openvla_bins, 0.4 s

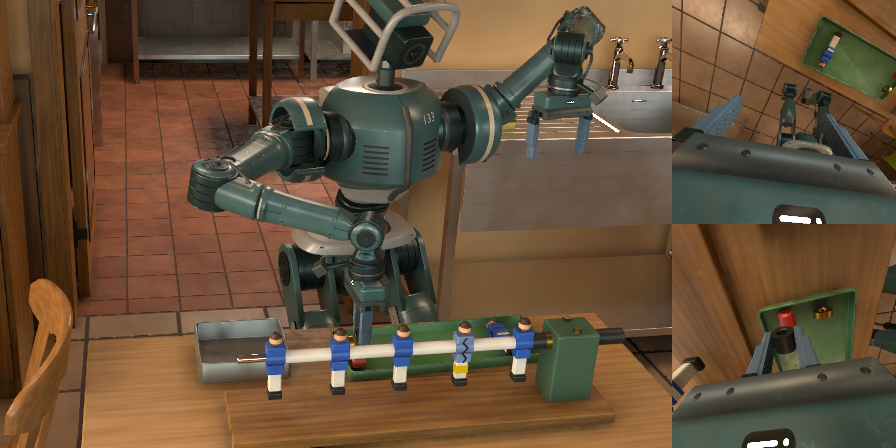R 48 206 1840, -5 92 38, -25 -38 89, 29. L 447 -151 1983, -5 92 39, -91 12 -39, 110. Base. Camera 984, 5 -92 -39

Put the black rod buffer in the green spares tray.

146 158 153 128 128 128 0 128 128 128 128 128 128 255 128 128 128
